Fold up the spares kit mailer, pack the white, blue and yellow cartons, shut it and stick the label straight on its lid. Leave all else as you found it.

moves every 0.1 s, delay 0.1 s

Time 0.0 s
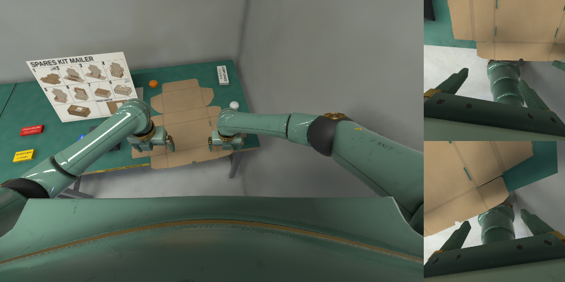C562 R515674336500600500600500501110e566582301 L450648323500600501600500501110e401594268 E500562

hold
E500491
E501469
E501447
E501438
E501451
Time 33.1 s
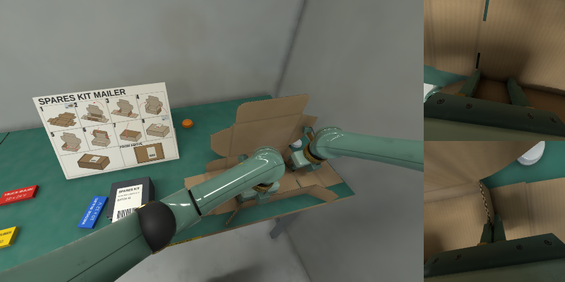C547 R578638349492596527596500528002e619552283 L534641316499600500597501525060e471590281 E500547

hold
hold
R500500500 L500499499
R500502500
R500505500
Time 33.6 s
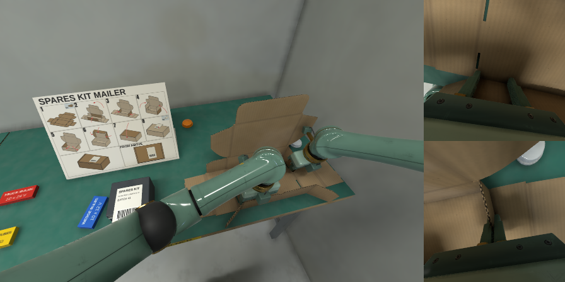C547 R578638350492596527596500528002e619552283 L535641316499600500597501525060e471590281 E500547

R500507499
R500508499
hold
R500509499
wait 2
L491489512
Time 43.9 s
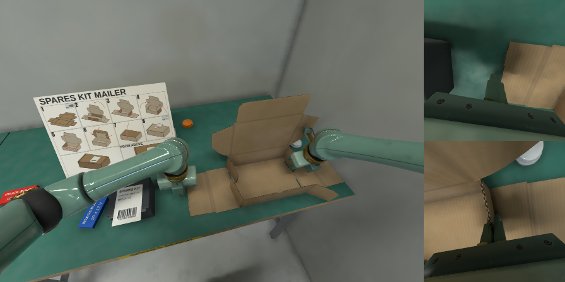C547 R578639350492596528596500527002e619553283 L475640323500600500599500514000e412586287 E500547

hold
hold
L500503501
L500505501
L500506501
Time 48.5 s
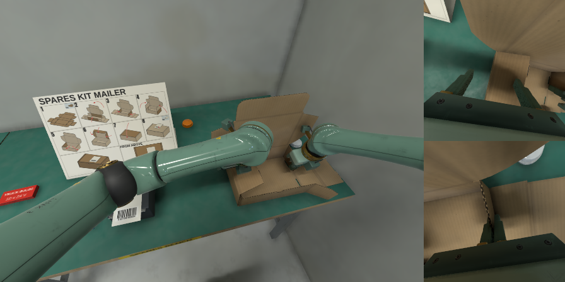C547 R578639351494597523597500526002e617552285 L519614336494591542597496522088e452578298 E500547

R498503498 L501532500499500502500
L500534500
L499533499
L499529499500500500460
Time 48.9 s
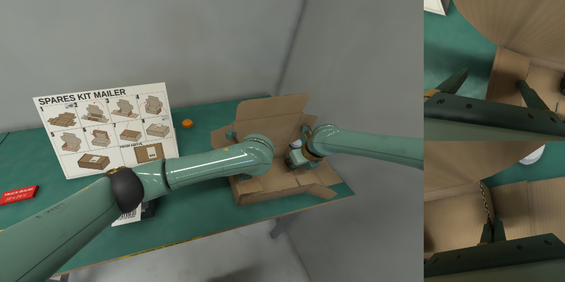C547 R578639350494597523597500526002e617552285 L519625336490591541597500523110e454581296 E500547

L499525499500500500460
R499503498 L499520500500500500463
L499515500
L499511500
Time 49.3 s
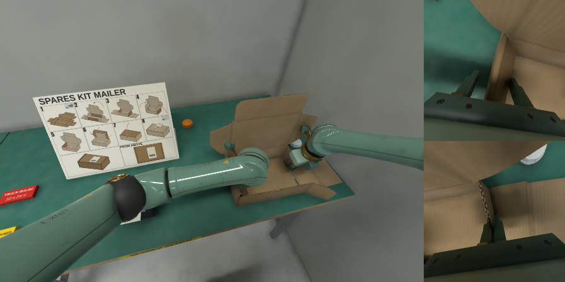C547 R578639350494597523596500527002e617552285 L519636336490590542597500523066e454585293 E500547

L500506499
L500503500
hold
L499501500
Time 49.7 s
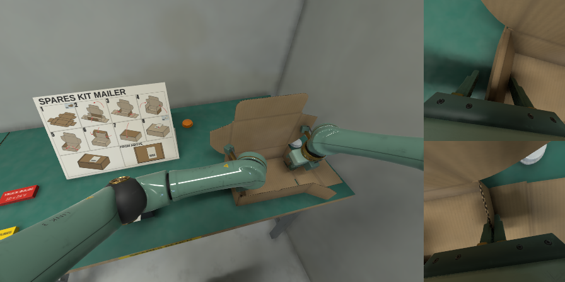C547 R578639350494597523596500526002e617552285 L519639336491590542597500523066e455585292 E500547

hold
L499500500500500501460
L500500500500500501460
L500500500500500500460
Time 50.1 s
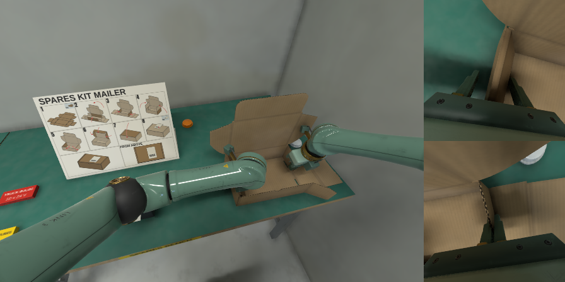C547 R578639350494597523596500527002e617552285 L519639336490590542597500523052e455585292 E500547

L498500500499500500490
L499501500499500502490
L500501500499500502490
L500501500500499502490
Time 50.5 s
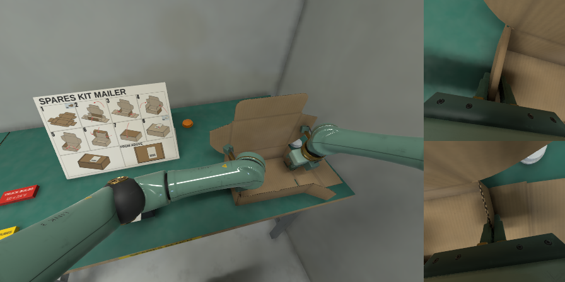C547 R578639350494597522596500526002e617552285 L519639336492590542598499522021e454586293 E500547

L500501500500499502491
L500501501500499502491
L501501501499499502492
L501501501499499502493
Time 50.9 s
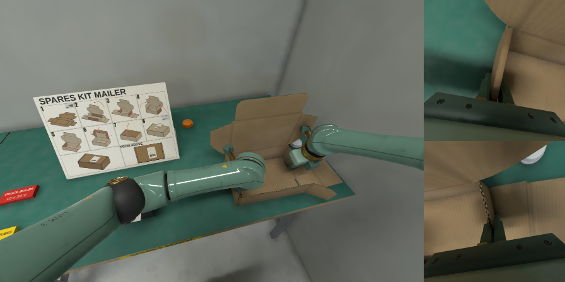C547 R578639350494597522597500526002e617552285 L519639336492590542598499522015e454586293 E500547

L501501500500499502493
L501501501500499502494
L501501501500499501495
L501501501500498501495
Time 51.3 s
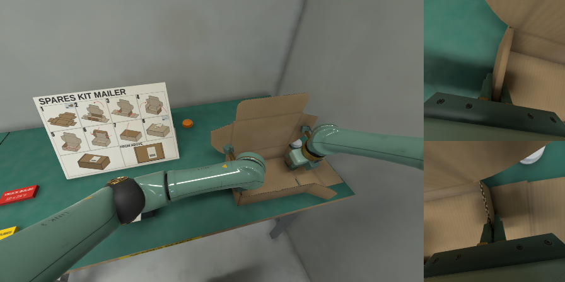C547 R578639351494597522597500526002e617552285 L519639336492590542598499521010e454586293 E500547

L501501501500498501495
hold
L501503501
L502507502e506497501
L501511503
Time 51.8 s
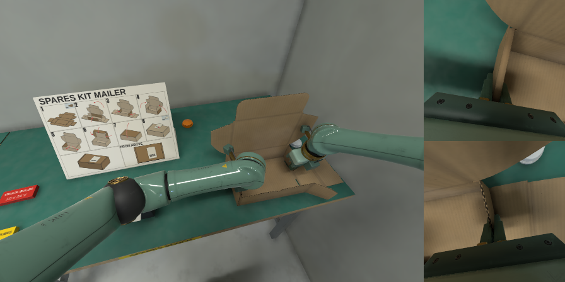C547 R578639351494597522597500526002e617552285 L519639336491590542598499521009e454586293 E500547

L500513502
L499514502
hold
L498513502
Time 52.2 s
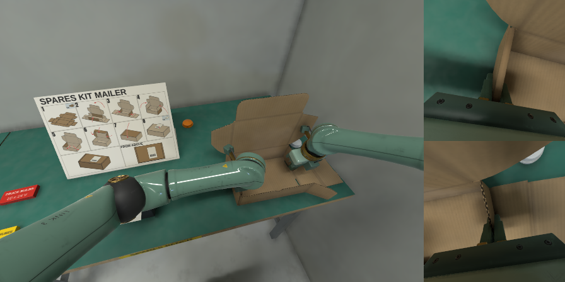C547 R578639351494597522597500525002e617553286 L519639337492590542598499521010e454585294 E500547

hold
L498513502500498501510
L497514501500498501506
hold
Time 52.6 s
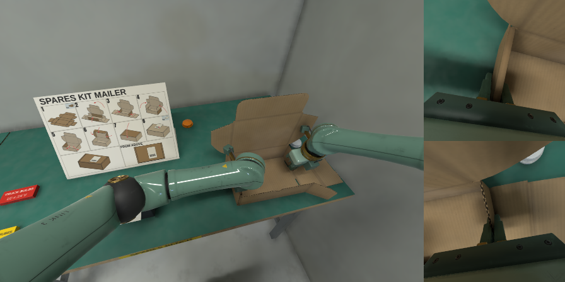C547 R578639351494597522597500525002e617553286 L519640336492591541598499521019e454585293 E500547

L496512502
hold
L495512503
L495513503
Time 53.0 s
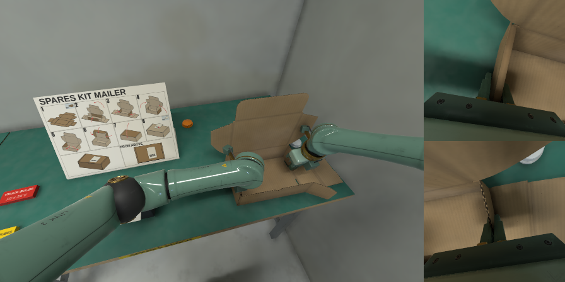C547 R578639351494597522597500526002e617553286 L519640336492591540598499521015e454585293 E500547

hold
hold
hold
L499509503
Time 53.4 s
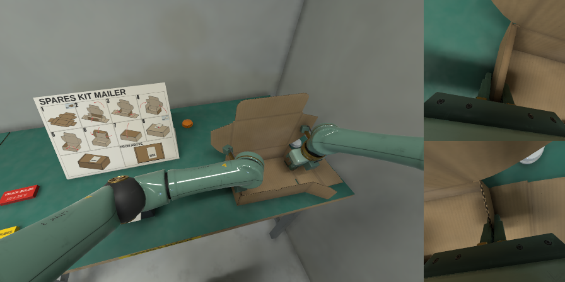C547 R578639351494597522597500526002e617553286 L519640336492592539598499522015e454585293 E500547

L502507502503499502485
L503506502
hold
hold
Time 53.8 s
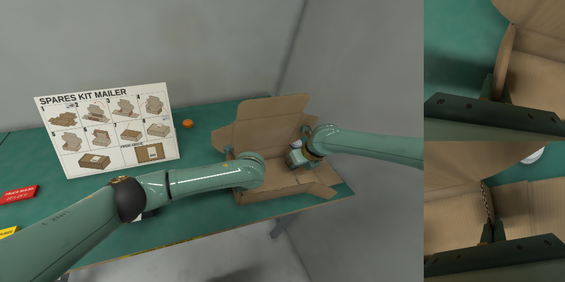C547 R578639351494597522597500525002e617553286 L520640336492592539598500521009e455585293 E500547

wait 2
R498502499500499500540
R494499500502500501540
R491495503504502501540
R489491504505504501514
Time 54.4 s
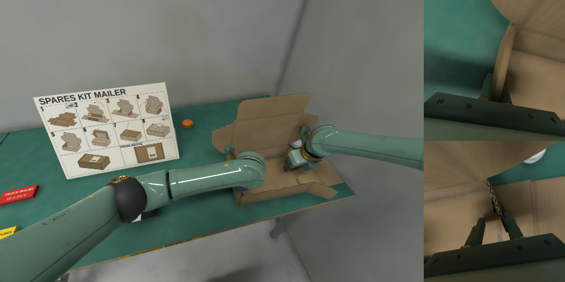C547 R577639350494597524597500525043e617553285 L520640336492592539598500521009e455585293 E500547

R486490505506504502500
R476491505509502502500
R465492506512500503500
R461495513509500502500
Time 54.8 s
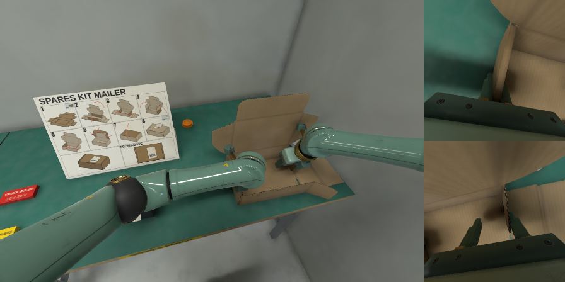C547 R568635352493594535598500521057e617552286 L520640336492592539598500521009e455585293 E500547

R464497520
R476500519
R488500513
R500497504
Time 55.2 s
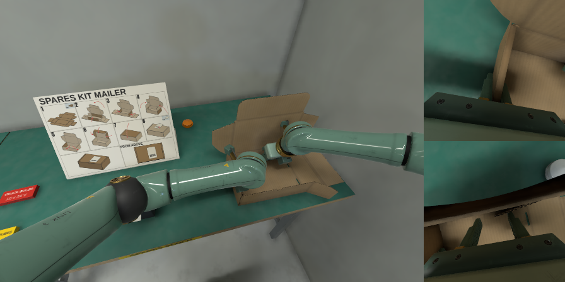C547 R556634359492592539598500520056e610555292 L520640336491592539598500522009e455585293 E500547

R506492496e507490497
R517482483498499500500e519483488
R527472475495500499500
R536467474489500498500
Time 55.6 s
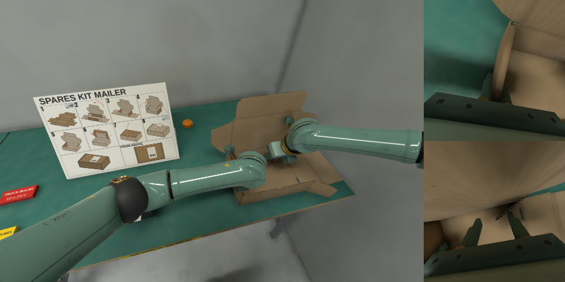C547 R560628355492592538598500521056e613551290 L520640336491592539597500522009e456585293 E500547

R537469478485500497500
R524480487489500498500
R509493494
R502500499498500499500
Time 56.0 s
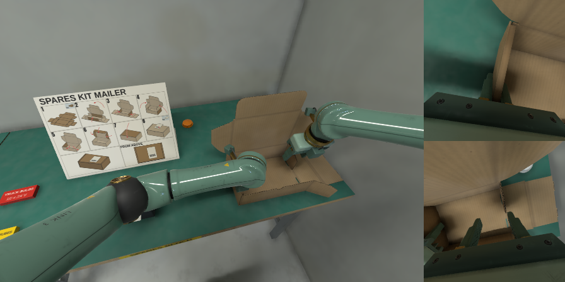C547 R571618347495597525598500520056e621543283 L520640336491592539598500522009e456585293 E500547

hold
hold
hold
hold
hold
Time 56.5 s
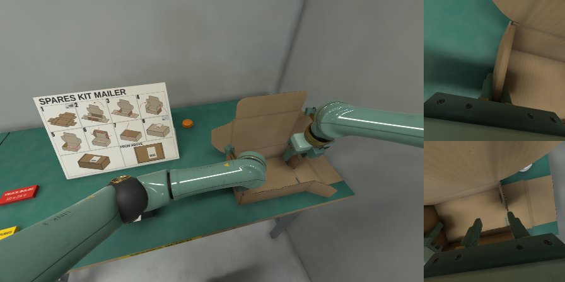C547 R572618347495597524598500520056e621542284 L520640336491592539598500522009e455585293 E500547

R501500501
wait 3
R515499482495499500460
R529497463491499500460
R535496453489499499460
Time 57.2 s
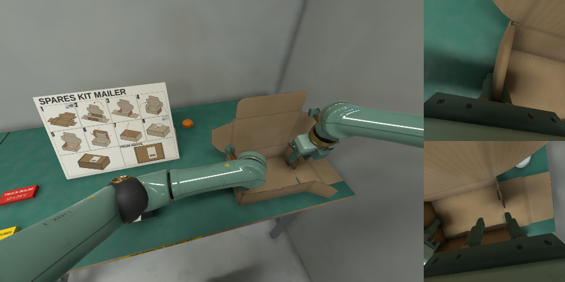C547 R576617342495598520598500521030e622542282 L520640336491592539598500522009e456585293 E500547

R532498452490499498483
R528502451491499498500
R524509452494500498500
R515526464498500498500
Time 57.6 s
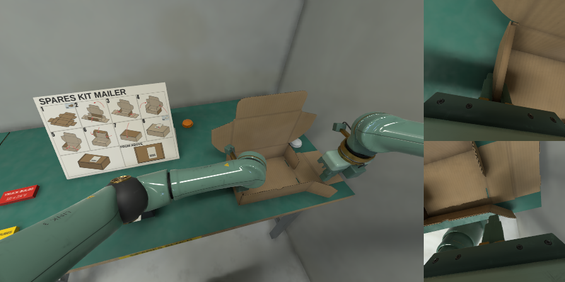C547 R588617323497600508598501522000e632540267 L520640336491592539598500522009e456585293 E500547

R508542480502500499500
R510545499506500501500
R516536513510500502500
R519521525511500504500
